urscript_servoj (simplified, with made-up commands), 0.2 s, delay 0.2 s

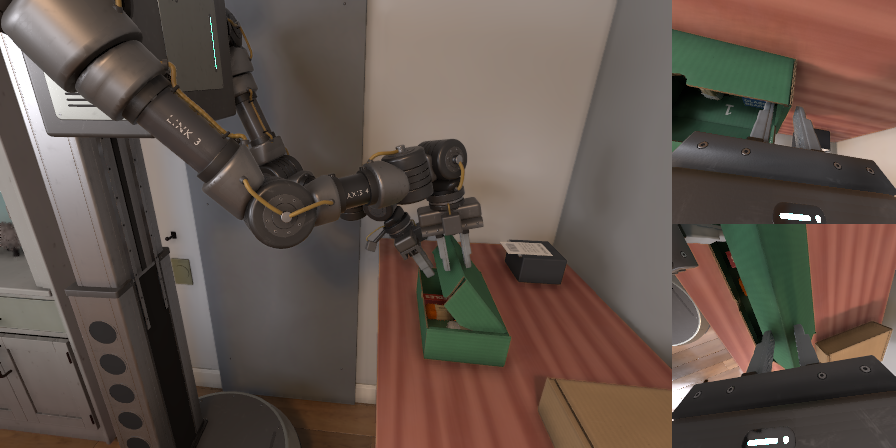R joints 36 -8 -28 69 -7 -94 -51, 630 -48 175, 26 -6 -96, 96 -6 26, 29. L joints 18 2 -33 78 12 -59 17, 608 103 75, 59 -5 -81, 8 100 0, 28. Torso joints 927. Base. Camera 441 -683 513, -8 92 -38, 100 8 0
right: servoj([0.6310, -0.1446, -0.4839, 1.2104, -0.1218, -1.6326, -0.8900])
right: rq_move(188)
left: servoj([0.3117, 0.0304, -0.5715, 1.3575, 0.2110, -1.0373, 0.3016])
left: rq_move(190)
set_torso([0.927])
set_base([0.000, 0.000, 0.0000])

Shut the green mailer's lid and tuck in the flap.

right: servoj([0.5488, -0.0186, -0.7176, 1.3494, -0.0527, -1.4880, -0.7503])
right: rq_move(190)
left: servoj([0.2758, 0.0364, -0.3495, 1.5599, -0.0438, -1.2198, 0.2030])
set_base([0.000, 0.000, 0.0001])
